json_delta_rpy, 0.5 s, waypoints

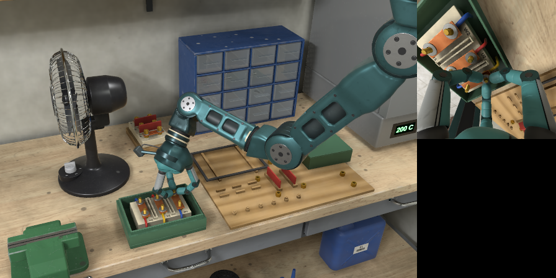R 545 87 62, 0 0 -100, -11 -99 0, 14, tips 0 -16 137, 13 8 136, -13 7 136. Base. Camera -69 836 833, 48 -70 -53, -82 -57 2

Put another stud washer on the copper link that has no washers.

{"arm": {"position": {"x": 0.0, "y": 0.0, "z": -5.5}, "grip": 0.00, "thumb": {"thumb_x": 0.0, "thumb_y": 3.1, "thumb_z": -1.7}, "index": {"index_x": -3.0, "index_y": -3.0, "index_z": -2.0}, "middle": {"middle_x": 3.0, "middle_y": -3.0, "middle_z": -2.0}}, "base": {"forward": -0.1, "left": 0.0, "turn_left": 0.0}}
